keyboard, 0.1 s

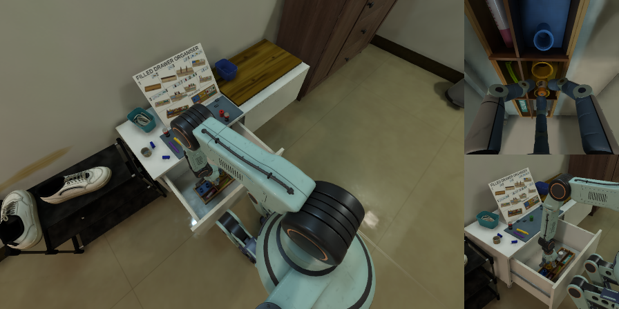R -88 990 380, 24 95 21, -24 -15 96, 25, tips 0 -21 146, 18 10 146, -18 10 146. Base. Camera 1048, 0 89 46, 100 0 0

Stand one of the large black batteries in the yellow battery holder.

> r16 j1 z14
